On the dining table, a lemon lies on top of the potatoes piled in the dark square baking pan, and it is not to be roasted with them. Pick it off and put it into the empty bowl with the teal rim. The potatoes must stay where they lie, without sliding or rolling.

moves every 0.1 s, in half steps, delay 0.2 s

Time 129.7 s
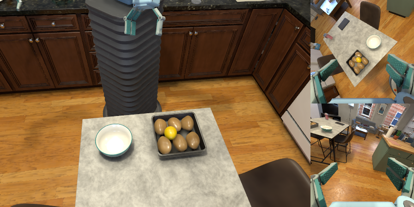C548 R308637531510538408406473479120e357606607 L494601419494580441424535554120e553542473

hold
L500500497
L498504487498498506500
L493510468495496512500
L492520448492492519500
L494532430486486525500
L499544418484478531500
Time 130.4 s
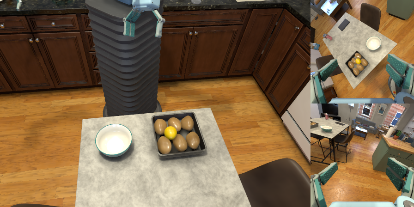C548 R307637531510538408406473479120e357606607 L493603415491579439421532552120e554548469

L510562411483472535500
Re502500501 L524580413482466537500e515652476
L541600424483458535500e508656494
L558618442485454530500e504658511
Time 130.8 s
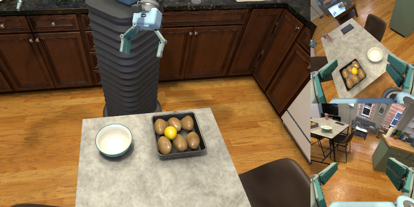C548 R307637531510538408406473479120e357606607 L494614397485569430408516535120e558574462

L571634463486450525500
L577638490487450518500
L579642515491452511500
L573628531495458506500
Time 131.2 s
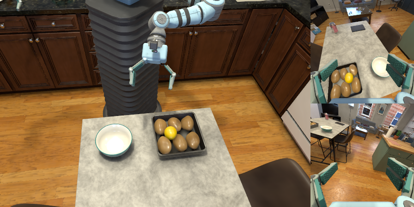C548 R307637531510538408406473479120e357606607 L506639386496560420400497502120e557605467

L560606541496466502500
L547584540498474499500
L531554532498482499500
L515528516
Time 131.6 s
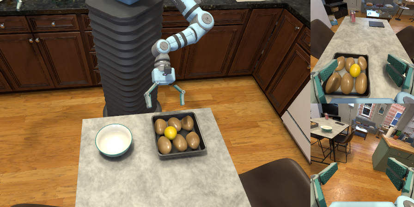C548 R308637531510538408406473479120e357606607 L520664391516557420403492476120e554624479

hold
hold
hold
L507520495502500501460
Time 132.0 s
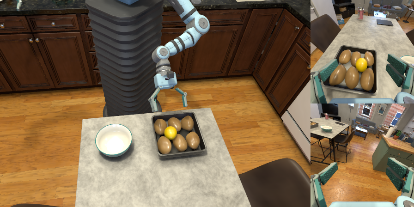C548 R308637531510538408406473479120e357606607 L522669394520557420405492471120e553626482

L513540490502502504460
L516556485499506507460
L514564480498508509460
L511562478499506507473
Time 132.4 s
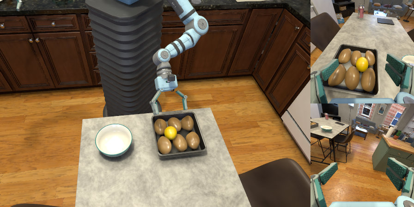C548 R307637531510538408406473479120e357606607 L524675393519558421405491471103e552629483

L505554478500504506500
L501544483
L499538486
L498528490
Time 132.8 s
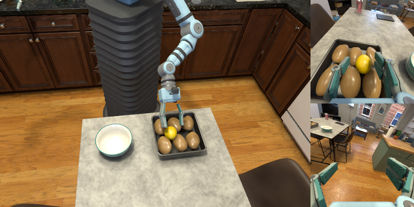C548 R308637531510538408406473479120e357606607 L526687388513558420404486475066e545635484

L498520493
L501510496
hold
hold
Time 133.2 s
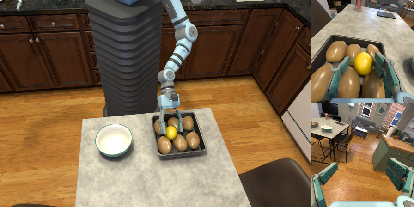C548 R307637531510538408406473479120e357606607 L525693385513558420404486475066e541637483

hold
L498500499
L495498496
hold
hold
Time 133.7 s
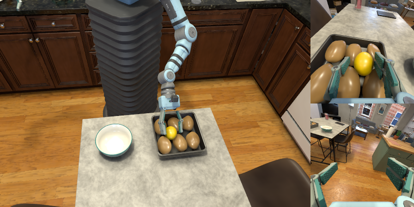C548 R308637531510538408406473479120e357606607 L525693385513558420404486475066e541638483

hold
L502500501500500500479
hold
hold
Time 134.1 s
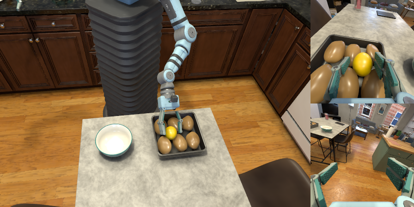C548 R308637531510538408406473479120e357606607 L525692385513558420404486475065e541638483

hold
hold
hold
L500494500500500500492
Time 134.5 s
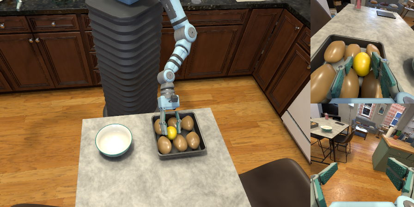C548 R307637531510538408406473479120e357606607 L525692385513558420404486475051e541638483

L500480500
L496460499
L485444495500502500500
L464440496500504500500
L434444491501506498500
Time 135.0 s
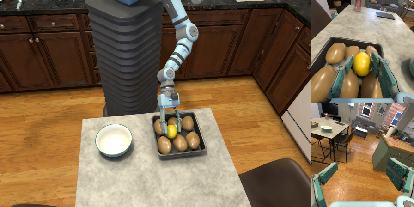C548 R308637531510538408406473479120e357606607 L524687385513558420404486475050e545634482

L414460487503508497500
L401474484503512497500
L397484485504514498500
L393490487504514498500
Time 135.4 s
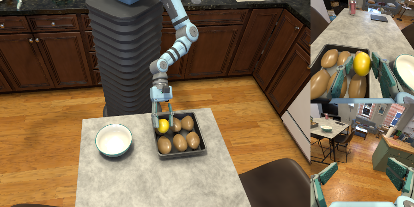C548 R308637531510538408406473479120e357606607 L511677383510560420403489479050e536638478

L394496488504514498500
L395502487504514498500
L401506489504512498500
L411506493504510498500
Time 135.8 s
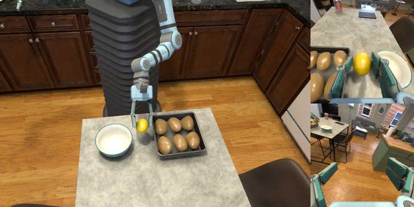C548 R308637531510538408406473479120e357606607 L489676380504562422401492488050e516644475

L427506493503508500500
L447506494
L467504498
L487502500500502500500
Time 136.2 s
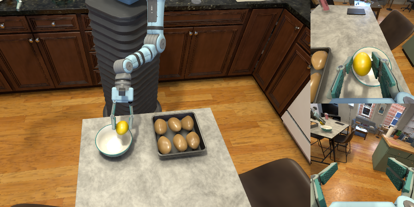C548 R307637531510538408406473479120e357606607 L471677378501564423400493494050e502645473

hold
hold
L502500501
hold
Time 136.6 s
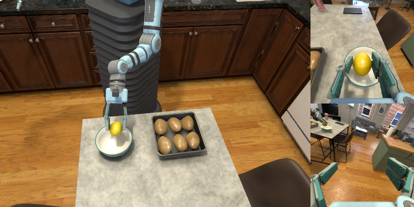C548 R307637531510538408406473479120e357606607 L468678378500564423400493495050e500645473

L498502499
L496520489
L493538481
L491548477499500502500
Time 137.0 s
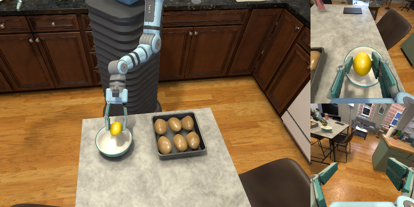C548 R307637531510538408406473479120e357606607 L468679377500564423400494494050e499644473

L491550479
L493546484
L496538486502500501500
L498528490
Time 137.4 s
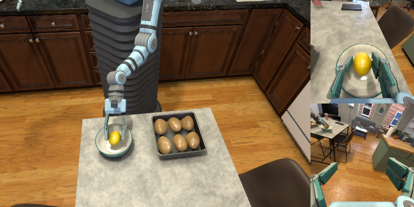C548 R307637531510538408406473479120e357606607 L466690372500564423400493494050e494641469

L498520496
hold
hold
hold
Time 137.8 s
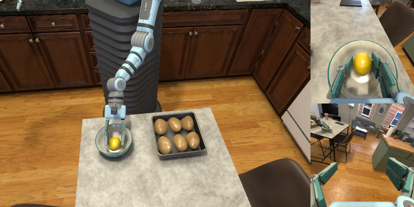C548 R307637531510538408406473479120e357606607 L466695371500564423400493494050e491639466

L502500501
hold
hold
L500500500500500500520
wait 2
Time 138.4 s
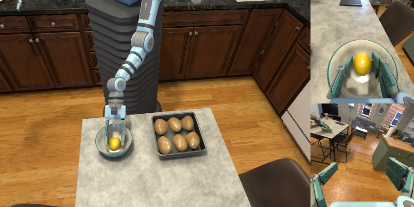C548 R307637531510538408406473479120e357606607 L466695371500564423400493494051e491639466

hold
L502492504
L502476510
L503454518
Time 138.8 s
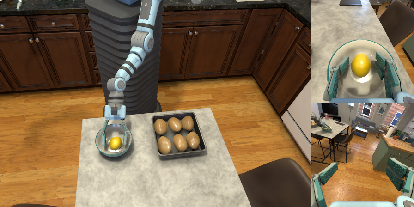C548 R307637531510538408406473479120e357606607 L466695371500564423400493494071e492639467

L504438527
L504426535
L504418538
L503418537
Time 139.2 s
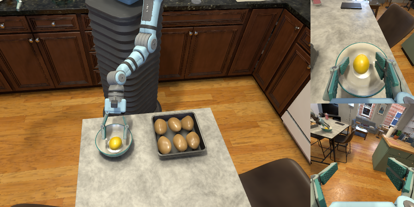C548 R308637531510538408406473479120e357606607 L466684376500565424400493494071e498644473

L503428534
L502440528
L502456520
L501472511
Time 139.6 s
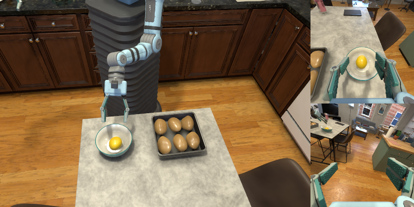C548 R308637531510538408406473479120e357606607 L467668384499564423400493495071e501646476

L502488504
hold
hold
hold
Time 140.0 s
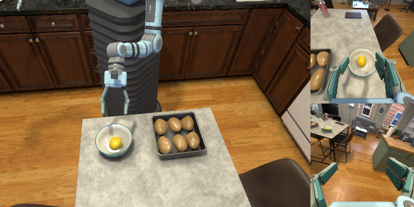C548 R307637531510538408406473479120e357606607 L467663386500564423400493494070e502646476

hold
hold
hold
hold
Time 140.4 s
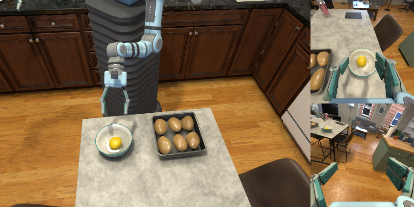C548 R307637531510538408406473479120e357606607 L467663386500564423400493494071e501646476

hold
hold
hold
hold
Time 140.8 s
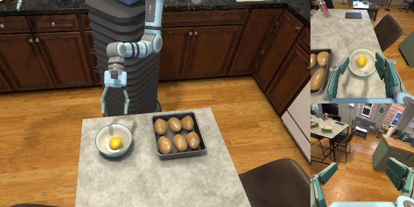C548 R307637531510538408406473479120e357606607 L467663386500564423400493494071e501646476

done
